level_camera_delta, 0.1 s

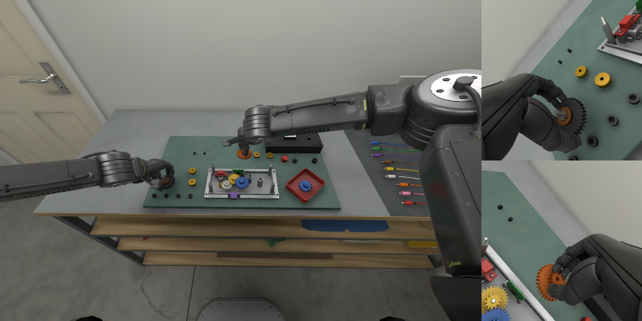R 12 430 421, 0 100 1, -20 -1 98, 14, tips 12 23 104, 20 50 105, 5 51 105, -8 35 50, -18 34 45. L -246 496 344, 0 100 0, -18 0 -98, 51, tips 12 -8 104, 21 -72 105, 5 -72 106, -9 -36 47, -18 -35 43. Base. Head 0 49. Camera 557, 0 75 66, 100 0 0

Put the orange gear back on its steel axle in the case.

R515507457499502500486t500504499i499497499m500498499r500500500l500500500 L500500500500500500485t501489499i499506500m501504499r500501500l500500500 B500500500 E500500
